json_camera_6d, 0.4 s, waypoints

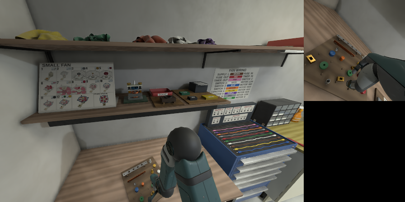R 17 576 675, 0 92 40, -36 -37 86, 13, tips 15 27 124, 15 67 126, 6 43 74. Base. Camera 872, 0 -92 -39
{"arm": {"position": [0.017, 0.576, 0.675], "rotation": [-0.934, 0.146, -0.327, -0.358, -0.370, 0.857], "gripper": 0.013, "thumb": [0.015, 0.027, 0.124], "index": [0.015, 0.067, 0.126], "middle": [0.006, 0.043, 0.074]}, "base": [0.000, 0.000, 0.000]}

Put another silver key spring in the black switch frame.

{"arm": {"position": [-0.015, 0.631, 0.654], "rotation": [-0.891, 0.179, -0.418, -0.455, -0.347, 0.820], "gripper": 0.013, "thumb": [0.015, 0.027, 0.124], "index": [0.015, 0.067, 0.125], "middle": [0.006, 0.043, 0.073]}, "base": [0.000, 0.000, -0.001]}
